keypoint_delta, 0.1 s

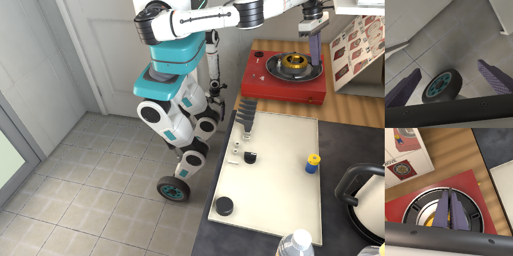R 436 586 941, 21 95 -22, -73 0 -69, 5. L 52 1224 1382, -4 100 -5, 70 -1 -72, 128. Base. Camera 1512, -5 69 72, 100 8 0

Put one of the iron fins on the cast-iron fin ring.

R500503500496500496504500504 L500500500 B500500500
